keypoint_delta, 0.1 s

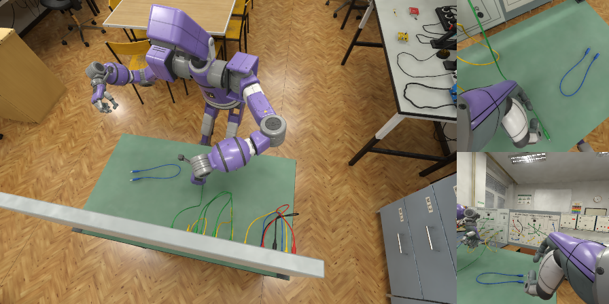R -587 786 682, 48 75 -45, -17 -42 -89, 9, tips 18 30 106, 18 65 108, 6 43 74, -10 40 66. L -172 882 416, -3 65 76, 27 -72 63, 10, tips 18 -29 107, 18 -64 108, 6 -43 74, -10 -40 66. Base. Camera 1018, -4 87 49, 100 4 0

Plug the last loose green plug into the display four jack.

R500501500499497496501501504t500500500i500500500m500500500r500500500 L489516510537493503518497505t500500500i500500500m500499500r500500500 B500500500
